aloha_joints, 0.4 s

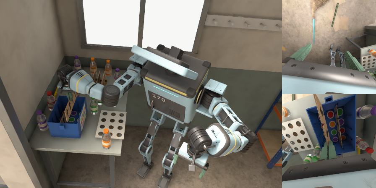R joints 114 -10 82 99 86 98 60, 410 -527 242, 0 1 -100, 50 -87 -1, 2. L joints 123 44 -74 82 96 -115 41, 528 308 377, 0 0 -100, 0 -100 0, 110. Torso joints 452. Base. Camera 1113 356 1255, -66 -35 -66, -52 85 7
[2.149, 0.776, -1.285, 1.439, 1.674, -2.014, 0.709, 1.00, 1.984, -0.172, 1.437, 1.735, 1.500, 1.710, 1.048, 0.02, 0.452, 0.000, 0.000, 0.000]

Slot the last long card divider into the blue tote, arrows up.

[2.149, 0.776, -1.285, 1.439, 1.674, -2.014, 0.709, 1.00, 1.926, -0.179, 1.485, 1.751, 1.567, 1.660, 1.046, 0.03, 0.451, 0.000, 0.000, 0.000]
